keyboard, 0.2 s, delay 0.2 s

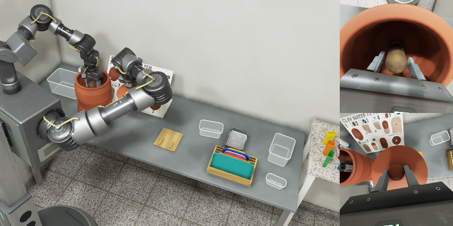R -100 1091 1339, 15 85 51, 96 0 -28, 41. L -344 1239 1499, 0 100 0, -88 0 47, 62. Base. Camera 1523, 4 68 73, 100 -6 0

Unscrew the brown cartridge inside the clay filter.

R> x10 L> e22
